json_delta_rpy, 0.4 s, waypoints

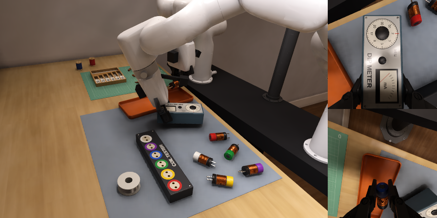R 352 -120 88, 0 0 -100, -24 97 0, 23. L 484 -1 50, -35 21 -91, 53 85 0, 65. Camera 847 564 475, -45 -72 -53, -85 52 2

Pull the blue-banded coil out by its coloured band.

{"right": {"position": {"x": -0.2, "y": 0.1, "z": 0.3}, "grip": 0.00}, "left": {"position": {"x": 0.7, "y": -0.6, "z": -19.3}, "rotation": {"roll": 0.0, "pitch": 0.4, "yaw": -2.0}, "grip": 0.61}}
